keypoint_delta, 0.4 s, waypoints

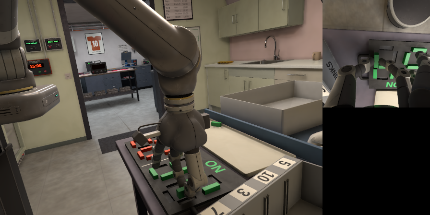R 22 282 407, -1 100 3, -37 -3 93, 9, tips 0 -17 176, 30 110 168, 0 16 178, -30 111 168. Camera 337, -3 24 97, 99 11 0

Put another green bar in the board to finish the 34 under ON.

R497511498499499511506499493t500503498i500500500m500496499r500500500
